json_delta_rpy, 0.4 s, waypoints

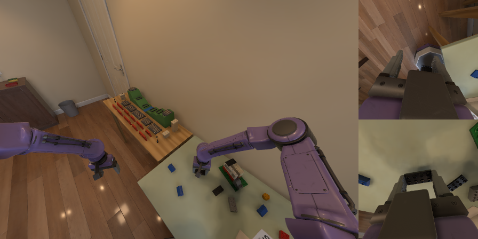R 469 -174 49, 1 0 -100, -31 -95 0, 63. L 475 325 141, 0 0 -100, 9 -100 0, 73. Base. Camera 135 -9 770, 75 -8 -65, -11 -99 0

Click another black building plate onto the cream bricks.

{"right": {"position": {"x": -14.9, "y": -134.4, "z": 82.1}, "rotation": {"roll": -0.1, "pitch": 0.3, "yaw": 29.2}, "grip": 0.56}, "left": {"position": {"x": -0.1, "y": -0.4, "z": 0.2}, "rotation": {"roll": 0.1, "pitch": -0.1, "yaw": 0.0}}}
